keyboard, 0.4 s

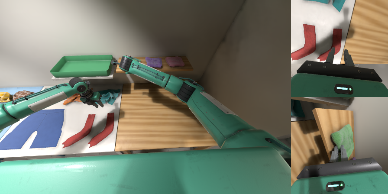R -117 446 653, -5 61 79, -4 -79 61, 9. L -326 580 377, 17 99 2, 98 -17 5, 30. Base. Head -3 52. Camera 792, 0 79 62, 100 0 0

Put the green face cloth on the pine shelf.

R> d1 f2 s20 i3 x3
